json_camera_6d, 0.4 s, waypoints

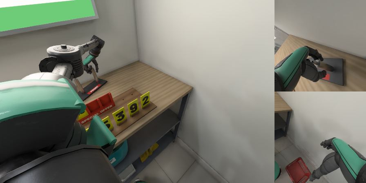R 346 159 -92, 10 76 65, 61 -56 56, 96, tips 15 -12 123, 21 106 124, 4 106 125, -13 107 122, -28 104 102. L -319 -148 775, 11 75 65, 99 -12 -2, 31, tips 15 -24 125, 24 -70 125, 6 -70 125, -10 -41 66, -21 -39 60. Base. Head 48 36. Camera 480, -10 -75 -65
{"right": {"position": [0.346, 0.159, -0.092], "rotation": [-0.785, -0.342, 0.516, 0.611, -0.559, 0.560], "gripper": 0.096, "thumb": [0.015, -0.012, 0.123], "index": [0.021, 0.106, 0.124], "middle": [0.004, 0.106, 0.125], "ring": [-0.013, 0.107, 0.122], "little": [-0.028, 0.104, 0.102]}, "left": {"position": [-0.319, -0.148, 0.775], "rotation": [-0.064, -0.652, 0.755, 0.992, -0.124, -0.023], "gripper": 0.031, "thumb": [0.015, -0.024, 0.125], "index": [0.024, -0.070, 0.125], "middle": [0.006, -0.070, 0.125], "ring": [-0.010, -0.041, 0.066], "little": [-0.021, -0.039, 0.060]}, "base": [0.000, 0.000, 0.000], "head": [0.836, 0.627]}

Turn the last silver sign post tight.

{"right": {"position": [0.346, 0.159, -0.092], "rotation": [-0.786, -0.342, 0.516, 0.611, -0.559, 0.560], "gripper": 0.096, "thumb": [0.015, -0.012, 0.123], "index": [0.021, 0.106, 0.124], "middle": [0.004, 0.106, 0.125], "ring": [-0.013, 0.107, 0.122], "little": [-0.028, 0.104, 0.102]}, "left": {"position": [-0.320, -0.148, 0.775], "rotation": [-0.063, -0.652, 0.755, 0.992, -0.124, -0.024], "gripper": 0.006, "thumb": [0.016, -0.032, 0.124], "index": [0.023, -0.064, 0.125], "middle": [0.006, -0.064, 0.125], "ring": [-0.010, -0.041, 0.066], "little": [-0.021, -0.039, 0.060]}, "base": [0.000, 0.000, 0.000], "head": [0.834, 0.625]}
